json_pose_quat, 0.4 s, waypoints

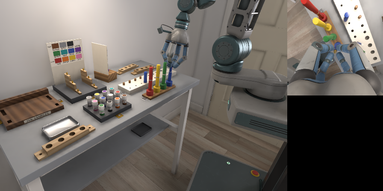R 461 47 123, 6 25 -97, 4 -97 -25, 18, tips 0 -18 157, 18 0 157, 0 19 157, -19 0 157. Base. Camera 173 850 408, 41 -77 -48, -87 -49 4
{"arm": {"position": [0.461, 0.047, 0.123], "rotation": [0.128, -0.991, -0.016, -0.032], "gripper": 0.018, "thumb": [0.000, -0.018, 0.157], "index": [0.018, 0.000, 0.157], "middle": [0.000, 0.019, 0.157], "ring": [-0.019, 0.000, 0.157]}, "base": [0.000, 0.000, 0.000]}

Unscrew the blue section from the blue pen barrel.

{"arm": {"position": [0.461, 0.047, 0.120], "rotation": [0.130, -0.904, 0.407, 0.024], "thumb": [0.000, -0.019, 0.157]}}
